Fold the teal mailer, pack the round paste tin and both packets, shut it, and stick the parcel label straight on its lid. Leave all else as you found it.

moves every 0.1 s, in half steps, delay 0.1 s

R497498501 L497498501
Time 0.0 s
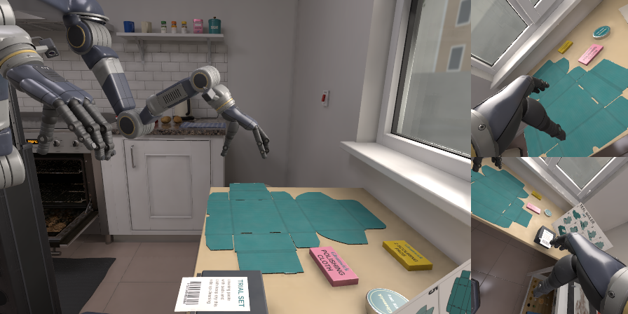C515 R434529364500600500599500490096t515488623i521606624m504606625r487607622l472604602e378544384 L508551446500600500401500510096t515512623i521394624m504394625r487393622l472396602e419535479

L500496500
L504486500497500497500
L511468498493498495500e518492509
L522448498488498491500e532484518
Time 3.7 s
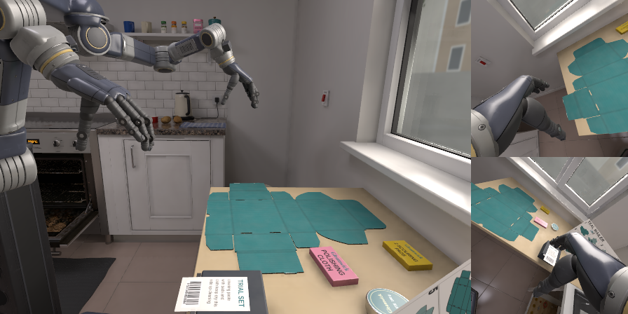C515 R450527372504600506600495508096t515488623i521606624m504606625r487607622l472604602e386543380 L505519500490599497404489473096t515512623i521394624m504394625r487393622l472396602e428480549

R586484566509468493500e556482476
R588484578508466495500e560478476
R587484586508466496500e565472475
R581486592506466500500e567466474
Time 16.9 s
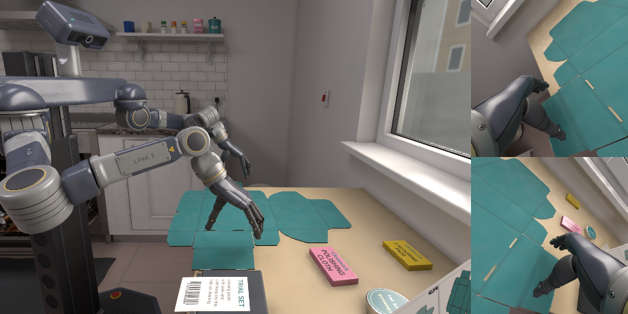C515 R500588404490599500599510502096t515488623i521606624m504606626r487607622l472604602e414551362 L498587508489599500401489498096t515512623i521394624m504394626r487393622l472396602e445550578

hold
Lt502487501i502491496m500484495r500509501l500510505
Lt503479503i502493497m500483495r499517503l497513506
Lt505464503i502493497m500483494r497517503l496515506
Lt504463499i502493497m500484492r497517501l497516505
Lt505460492i501493497m500484491r499517500l498516503
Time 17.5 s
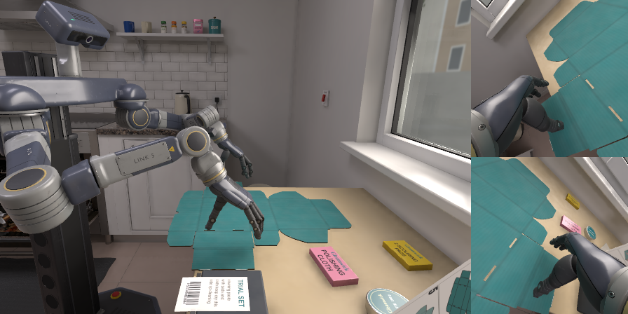C515 R500587404490599500599510502096t515488623i521606624m504606626r487607622l472604602e414551362 L498587508490599500401490498093t518491626i523389622m504377621r486408624l469409608e445550579

Lt505461485i501493496m500487492r501517499l500516502
Lt505464479i501493496m500491494r502516497l502515501
Lt505469474i501493495m500494496r502516496l504514499
Lt504476475i501493495m500495497r502516495l505514498
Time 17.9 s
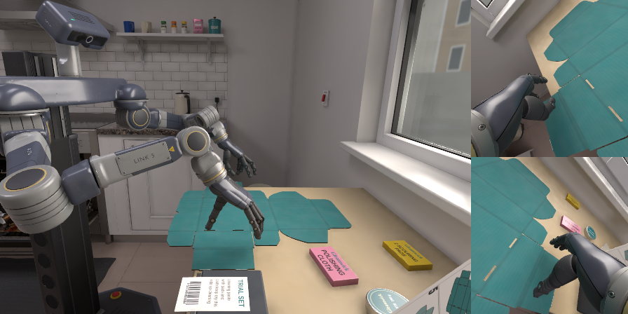C515 R500587404490599500599510502096t515488623i521606624m504606626r487607622l472604602e414551362 L498587508489599500401489498056t524440613i524380617m504359611r486430623l468429612e445550579

Li500494495m500496498r502515494l506513497
Lm500496498r502514493l505513496
Lt498498497i501494495m500496497r502514492l505513495
Lt497499499i501494495m500496497r501513491l505512494
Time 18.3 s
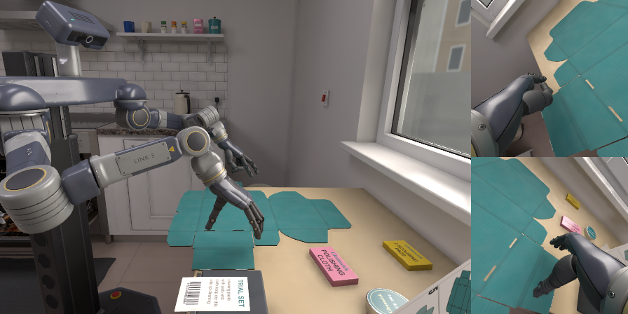C515 R500588404490599500599510502096t515488623i521606624m504606626r487607622l472604602e414551362 L498587508489599500401489498038t529417588i525375614m504353607r488450616l475447609e445550579

Rt505503501i500502499m500501500 Li501494495m500496496r501512490l505512493
Rt534524502i501509496m500509498r500503499 Lt498500500i500494495m500496497r501511490l504511492
Rt557554489i503525486m500519495r499512496l498504497 Lt498501501i500494495r502510489l505509492
Rt552579469i505535476m500532487r497525488l494507495 Li501494495r502509488l506505493
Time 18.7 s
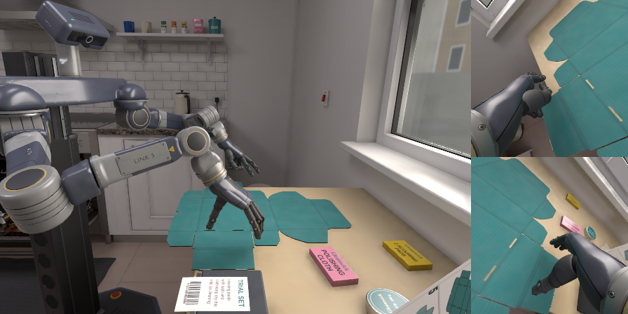C515 R500588404490599500599510502096t526494625i521607624m504609625r487607621l472604602e414551362 L498587508489599500401489498041t526416588i525372612m504347602r490465604l480463600e445550579

Rt514587454i505528477m500536480r496527484l491513489 Lt500500499i501494495r501508488l505504494
Rt486564462i503514486m500521487r497519487l491515486 Li501494495r501506489l504502495
Rt479534480m500511491r498510492l494511489 Li500494495r500504491l504501495
Rt486513493m500505495r499508492 Li500495495r500502493l504500496
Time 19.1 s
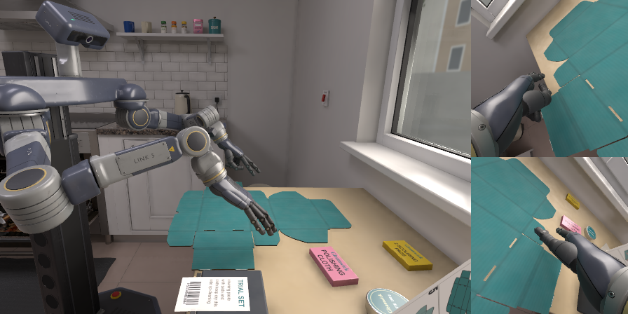C515 R500588404490599500599510502039t571590582i526640602m504648607r484637606l464614595e414551362 L498587508489599500401489498045t525417587i526367608m504346602r492475591l482470592e445550579

Rt492505498r499505494l498504495 Lt500501501i501495494r500500494l505499496
R493486497501494498500l498505494 L499498508499508497500t499502502i501495494r500500494l505499496
R481460495505482493500t498501499 L500496523494522493500t499503503r500500495l505499496
R460462500506474489500r500501499 L500492534493532491500t499503504i500495494r499499495l504499496e433516537
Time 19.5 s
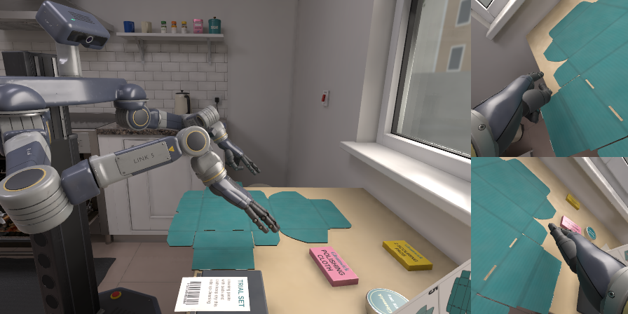C515 R500587404490600500599510504028t556604575i526640601m504653602r482644598l461619590e414550362 L498587509490600500400490500048t525418588i526363604m504346602r493476582l484472587e444551579

R434494510506472489500 L499492536491536490500t499504505i500495494r499499495l504499496e430514532
R419522517505470491500i500503496 L504492536491534490500t499504505r499499495l504499496
R418532520505470491500e426546476 L510494536491534490500t501502502i501495494r499499495l504500495
R419532521506472489500 L515502533491534490500t503496494i501495494r499499495l503500495
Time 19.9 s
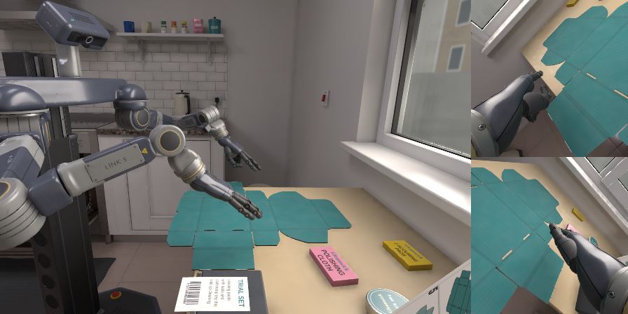C515 R488584406498600502597501524028t556604574i526640601m504653602r482645597l460621588e402557356 L499586516496600495403497526052t525421593i526360602m504346602r492475576l483472583e429554586

R421532522506472489500 L518512532492534488500i501495494r499498495l502500495
R421532522505472491500 L519518529493534489500i501495494r499498496l501501495
R423530522505470491500 L518522526493534489500r499497496l502500495
R427530524505470491500e426540509 L519524522491534490500i500498498r499497496l502500495
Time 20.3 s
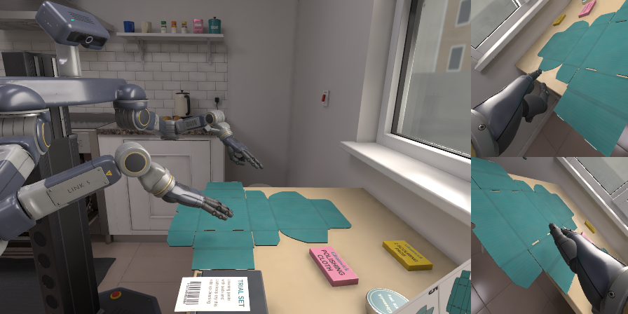C515 R471591411505600506589492545028t556604574i526640601m504653602r482645597l460621588e385568354 L503588523501599489413507549051t527417588i527356597m504346602r492473570l482473577e421560587

R427532524505472491500e425536512 L521524523491534490500r499497497l502499495
R429532525505472491500e423536518 L524524522493534489500i500501501r499497497l502499495
R431530525506472489500e424534525 L525526520493534489500i500502502r500497497l501499496
R433530526506470489500 L528526517493536489500r500497497l501499496
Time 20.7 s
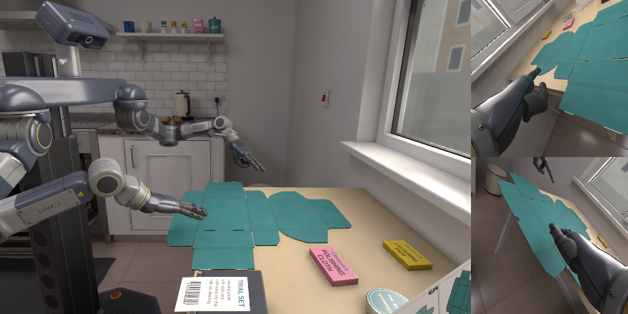C515 R454599418512598513575483564028t556604574i526640601m504653602r482645597l460621588e363578359 L509594528505598481432518571051t528417587i527355595m504346602r491468564l482472571e421568583

R432530528505470491500l501500500 L529526515493536489500r499497497l501499496
R449536522505478493500i501503496l501500500 L529524513491534490500r499497497l501498496
R475546510 L531524514491534490500r499497497l501498496e550498480
R493548502l499500500 L533524510493534489500l501498496e557490479
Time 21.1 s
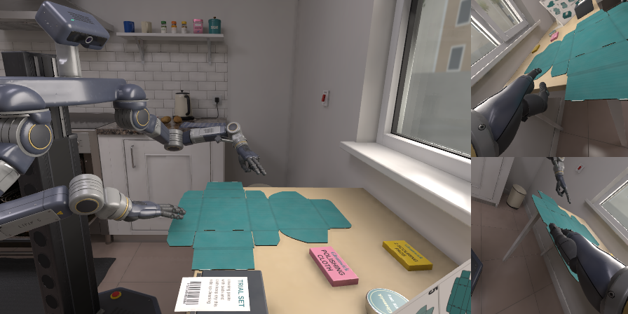C515 R443605423516597518561476575028t556604574i526640601m504653602r482645597l461620589e352583364 L515599531506596473452526583050t528416587i527356597m504346602r490465560l482471566e428570580

R498542499l499503496 L535524509493534489500l500498496e564486471
R499534497 L534524506493534491500l500498496
R499532497i500503496 L535522504493534489500l500498496
R501528498 L527516502495526492500l500498497
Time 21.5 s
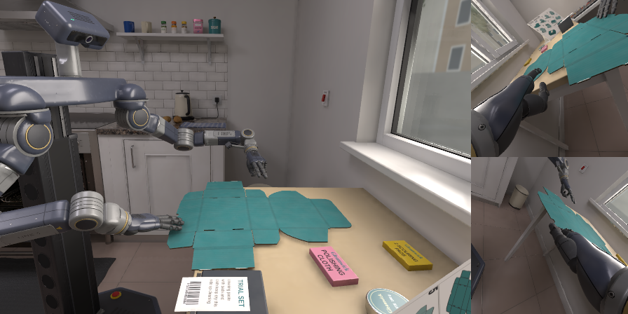C515 R442614424515597519560475576029t556604574i527640601m504654601r482645597l461621588e349585368 L523605532505594466477534591050t528416587i527356597m504346602r490463558l481468562e442568573

R503524499 Ll500497497
R502516501m501499502r500498502 L504500478501502498500l500497497
L505500436l500497497
Rm500500501 L511500404l500497497e509516482
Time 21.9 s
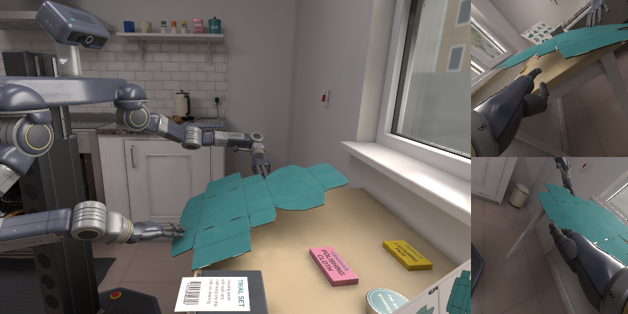C515 R443619423515597519560475576028t556604574i526640601m504654602r482646596l461621588e349586369 L527607530504593462489538592050t528417588i527356597m504346602r490463558l479465557e450565568

Rr500498503 L511498395e514510480
Rr500497503 L512498400e517508477
Rm500497503 L509498407
R496492499m500501498 L506498432
